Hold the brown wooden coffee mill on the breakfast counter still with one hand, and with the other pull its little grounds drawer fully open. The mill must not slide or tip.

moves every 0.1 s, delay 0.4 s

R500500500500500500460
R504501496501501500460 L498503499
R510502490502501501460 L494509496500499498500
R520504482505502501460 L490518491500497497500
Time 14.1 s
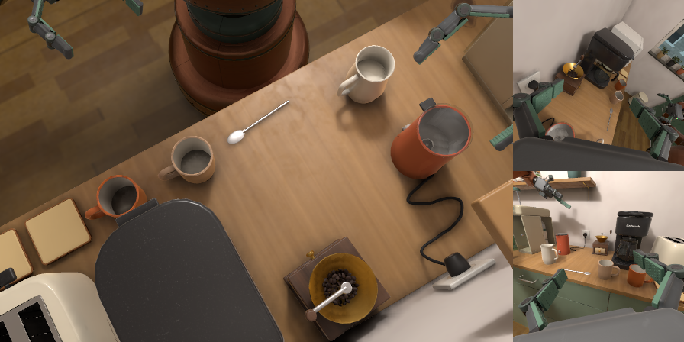C577 R436692354572507431436469430138e346759425 L563651308431550447430477568138e614654424

R528507474507503502460 L486525485500496495500
R536509467509504502460 L483530479499495494500
R542510461510505502460 L482534473499495493500
R544511459511505502460 L483534470499494493500
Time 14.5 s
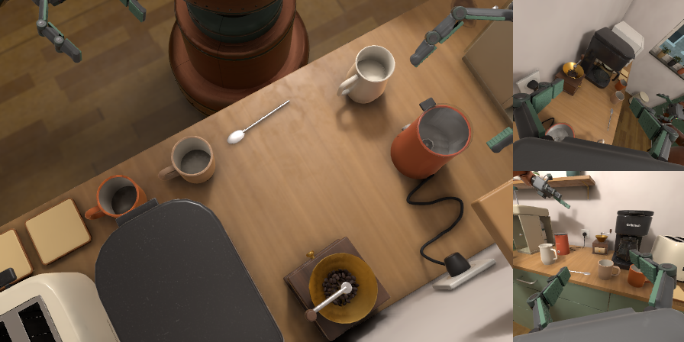C577 R438692352571508431435470430123e346758423 L561653307432550446430477567138e613654424

R542510461510505502460e535480445 L485531469499494494500
R539510463510505503460e536482451 L486527470499495494500e489487482
R538510465510505502460 L487526470499495494500e482477482
R538510464510505502463 L488525468499495494500e474468483
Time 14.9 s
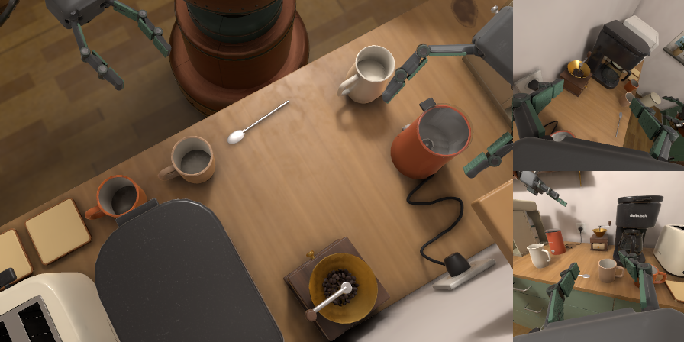C577 R451696340568518429433476430087e350750406 L555664299440555442424483563138e612652422

R539511464510505502500 L488525467499494494500e470467481
R539512463510505502500 L487525466499494494500e465468478
R540513462510505502500 L487526466499494494500e462469475
R542514460510505502500 L486526466498495494500e458471473
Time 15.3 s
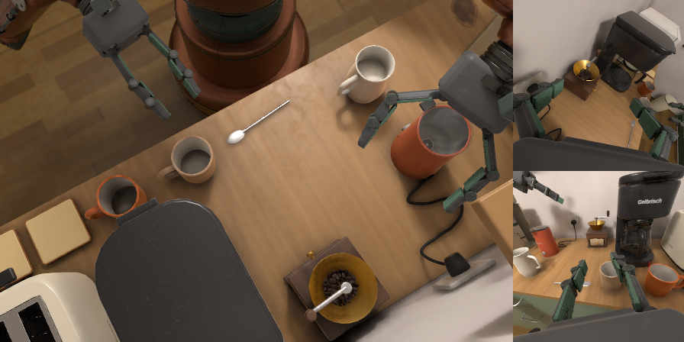C577 R466699326563529428429483432050e363744388 L551674287448560439419489558138e609649414

R544515458511505503500 L487523469498496495500e462478473
R545516457511505503500 L488521473
R544518456511506502500 L490517479
R544519457511506502500 L492513484
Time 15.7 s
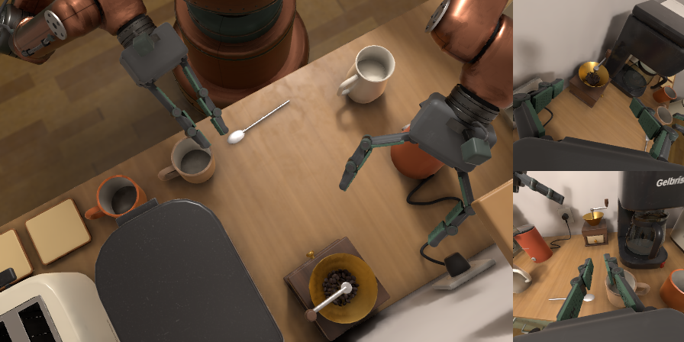C577 R479703315558538428426488434027e378737376 L547683277456563436415495553138e598638406

R541520458510506502500 L495507490
R538520460509505502500
R533520464506504501500
R527519469
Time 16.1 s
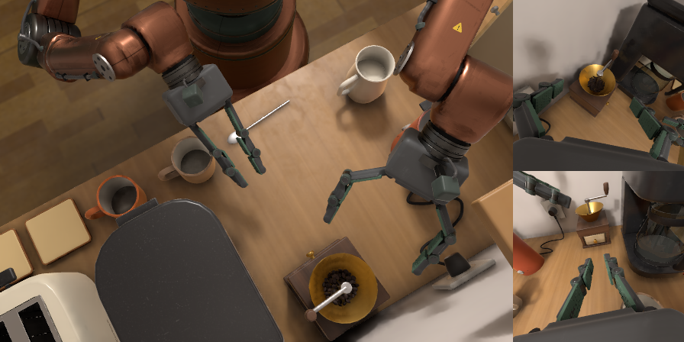C577 R497710297551551431421495438027e395729367 L543692266461565434414499550138e587633396

R520516476 L499499501500500499500
R514513481500500499500
R509509488
hold
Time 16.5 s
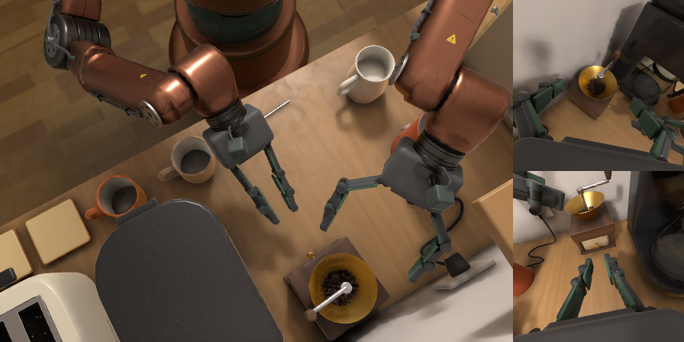C577 R510717283546560435418500443027e412721363 L542693264461564434413500550138e586633393

hold
hold
hold
hold
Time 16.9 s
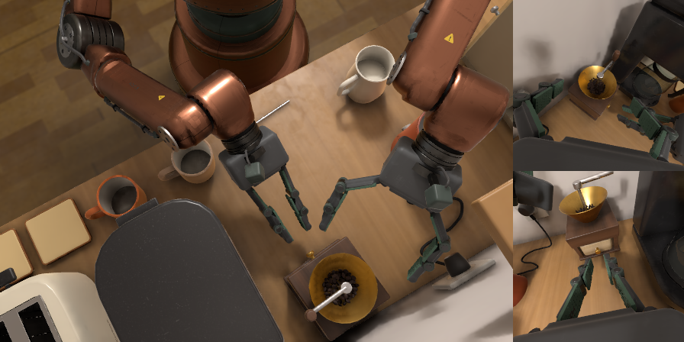C577 R515722277546561435418500443027e419720363 L542693264462564434413500550138e586633393

hold
L500499501
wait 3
R503503497 L494507491500500501493
R505506493500500501500 L488515481
R509510488 L484524474
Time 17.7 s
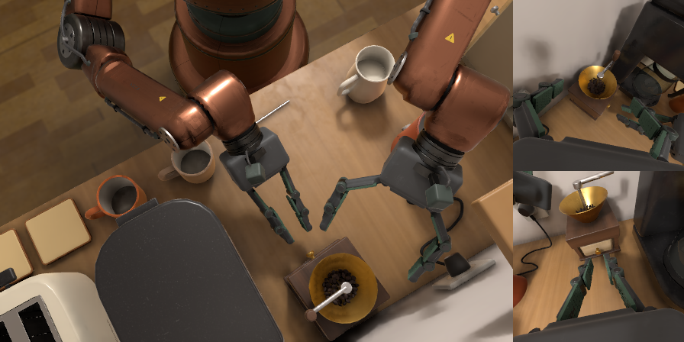C577 R516722277546560435418500443027e419720363 L542693264462564434413500550138e586633393

R509511485e514501502 L484526473
R509511486 L486522477
R509510488 L488517481
R507510489499500500500 L491513486
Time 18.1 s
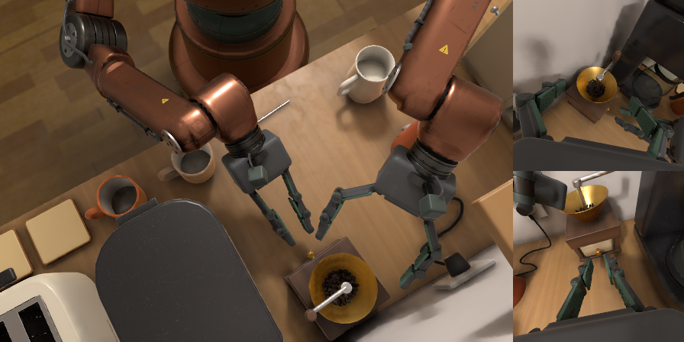C577 R517724275546561435418500443027e420720363 L539696260461564434413499550131e585634390

R507508491 L493509491499500500460
R504506494 L496504495499499500460
R503503496 L498501499500499500460
L500500500500500500460
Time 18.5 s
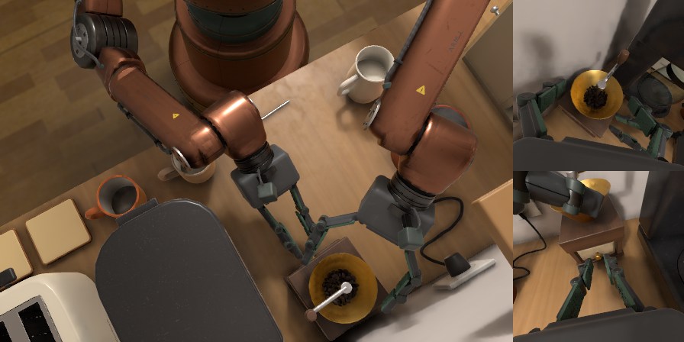C577 R520728270545561435418500443027e426720363 L535704251461564434413499550131e579637380

L500499501500500500460
R500500500 L500499501500500500460
R500500500500500500473 L499499501500500500490
L499499501500500500490
